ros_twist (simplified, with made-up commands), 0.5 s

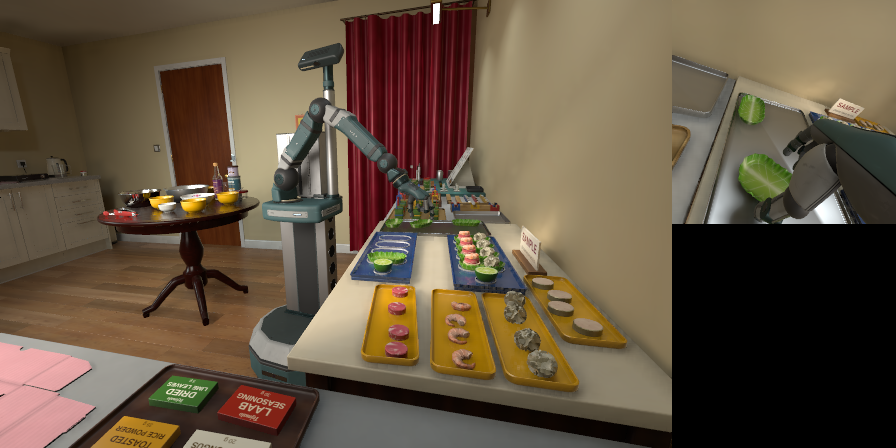R 81 614 46, -22 9 -97, 37 93 0, 48, tips 15 3 125, 15 89 125, 6 43 74. Base. Camera 1324 855 314, -88 -43 -23, -43 90 -4

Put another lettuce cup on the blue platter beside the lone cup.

twist: {linear: {x: 0.001, y: -0.001, z: -0.043}, angular: {x: -0.02, y: 0.00, z: 0.00}}
gripper: {position: 0.046}
thumb: {thumb_x: 0.000, thumb_y: 0.002, thumb_z: 0.000}
index: {index_x: 0.000, index_y: -0.002, index_z: 0.000}
middle: {middle_x: 0.000, middle_y: 0.000, middle_z: 0.003}
cmd_vel: {linear: {x: 0.000, y: 0.000}, angular: {z: 0.000}}
